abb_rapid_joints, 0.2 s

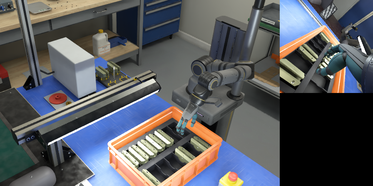R joints 86 -69 76 93 69 66 -4, 482 262 170, -3 -1 -100, 100 -1 -3, 52, tips 13 7 104, 17 71 106, 4 72 105. Torso joints 511. Base. Camera 1278 831 1051, -55 -59 -59, -75 66 3
MoveAbsJ [86.4,-68.6,76.4,92.7,69.1,66.2,-3.9], vmax, fine, tool0;
g_MoveTo 52.0;
Set_thumb [12.9,7.0,104.5];
Set_index [17.4,71.3,105.6];
Set_middle [3.8,72.0,105.1];
Set_torso [511.4];
Set_base [0.0,0.0,0.0];

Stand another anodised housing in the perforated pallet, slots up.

MoveAbsJ [93.3,-70.0,85.4,81.9,68.7,60.4,3.5], vmax, fine, tool0;
g_MoveTo 51.8;
Set_thumb [12.9,6.8,104.5];
Set_middle [3.9,72.4,105.5];
Set_base [0.1,0.3,0.0];
